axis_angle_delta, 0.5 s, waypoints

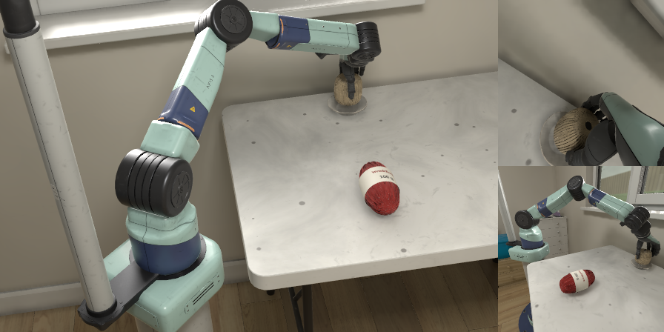R 747 0 79, 4 3 -100, 75 66 5, 66, tips 14 7 124, 21 88 126, 5 88 126, -12 82 122, -27 84 109. Camera -697 -869 1125, 60 52 -61, 61 -79 -7

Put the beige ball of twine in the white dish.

position: -0.1 0.0 -1.9; gripper: 5.1; thumb: 0.2 1.8 -0.1; index: -0.1 -1.2 0.0; middle: 0.1 -0.6 0.0; ring: 0.0 0.0 0.0
